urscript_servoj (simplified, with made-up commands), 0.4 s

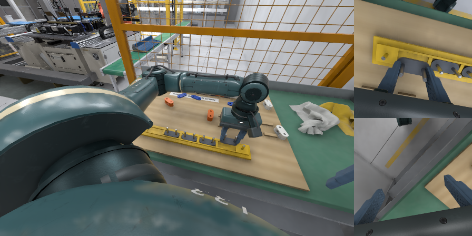R joints 99 40 -84 114 -79 98 -105, 394 -134 178, 0 0 -100, 0 100 0, 110. L joints 74 42 -74 112 82 -99 102, 416 155 79, -1 0 -100, -57 82 0, 45. Torso joints 366. Base. Head 50 44. Camera 82 63 457, 46 55 -70, 77 -64 0
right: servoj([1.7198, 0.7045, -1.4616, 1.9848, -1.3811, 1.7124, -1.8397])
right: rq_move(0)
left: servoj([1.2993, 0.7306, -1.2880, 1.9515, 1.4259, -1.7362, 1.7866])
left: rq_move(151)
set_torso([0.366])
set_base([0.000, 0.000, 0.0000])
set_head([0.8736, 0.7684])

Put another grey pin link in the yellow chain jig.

left: servoj([1.2876, 0.7310, -1.2936, 1.9517, 1.4127, -1.7250, 1.7849])
left: rq_move(174)
set_base([0.000, 0.000, -0.0001])
